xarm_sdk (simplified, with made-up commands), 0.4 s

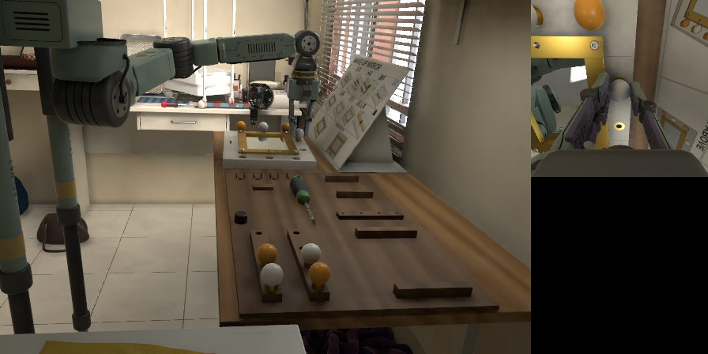R 688 407 62, 0 0 -100, 100 1 0, 27. Base. Camera 492 -881 366, 7 94 -33, 100 -6 5
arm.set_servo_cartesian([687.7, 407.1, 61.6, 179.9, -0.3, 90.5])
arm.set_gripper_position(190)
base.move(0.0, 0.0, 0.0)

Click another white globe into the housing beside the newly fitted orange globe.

arm.set_servo_cartesian([687.4, 406.7, 42.2, 179.8, -0.3, 90.5])
arm.set_gripper_position(2)
